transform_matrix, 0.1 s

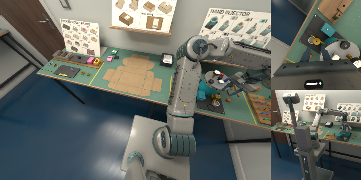R 426 -320 148, 0 0 -100, 76 65 0, 38. Base. Camera -11 169 636, 51 14 -85, 26 -97 0
matrix: -0.651 0.759 0.002 0.426 0.759 0.651 -0.005 -0.320 -0.005 -0.002 -1.000 0.148; gripper: 0.038
base: 0.000 0.000 0.000

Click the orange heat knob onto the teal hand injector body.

matrix: -0.360 0.933 -0.001 0.440 0.933 0.360 0.004 -0.360 0.004 0.001 -1.000 0.148
